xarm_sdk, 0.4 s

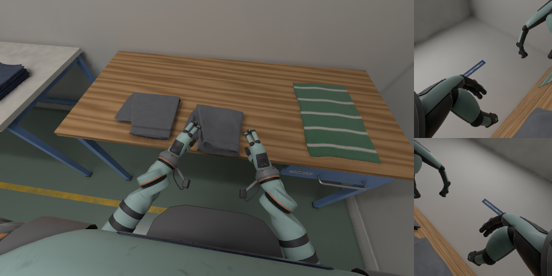R 384 -78 998, 79 29 -54, 51 18 84, 44, tips 12 11 105, 18 68 105, 3 68 105. L 390 94 999, 78 -31 -54, -50 20 -84, 43, tips 12 -12 105, 18 -68 105, 3 -67 105. Base. Head 8 55. Camera 74 9 1472, 54 8 -84, 14 -99 0
right.set_servo_cartesian([383.6, -78.0, 998.1, 122.6, -0.2, 109.8])
right.set_gripper_position(462)
right.move_thumb(12.1, 11.3, 104.6)
right.move_index(17.8, 67.6, 105.4)
right.move_middle(3.4, 67.8, 105.4)
left.set_servo_cartesian([389.6, 94.2, 999.2, -122.5, 0.3, -112.0])
left.set_gripper_position(457)
left.move_thumb(12.1, -11.6, 104.6)
left.move_index(17.9, -67.6, 105.2)
left.move_middle(3.2, -67.5, 105.1)
base.move(0.0, 0.0, 0.0)
head.move(8.0, 55.1)

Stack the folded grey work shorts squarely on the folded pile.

right.set_servo_cartesian([387.6, -77.5, 997.3, 122.8, -0.2, 109.8])
right.set_gripper_position(464)
right.move_thumb(12.3, 11.7, 104.6)
right.move_index(17.8, 67.8, 105.4)
right.move_middle(3.4, 67.9, 105.4)
left.set_servo_cartesian([393.5, 94.6, 998.0, -122.6, 0.2, -112.0])
left.set_gripper_position(458)
left.move_thumb(12.2, -11.4, 104.6)
left.move_index(17.9, -67.5, 105.2)
left.move_middle(3.2, -67.6, 105.1)
base.move(63.8, 20.7, 0.0)
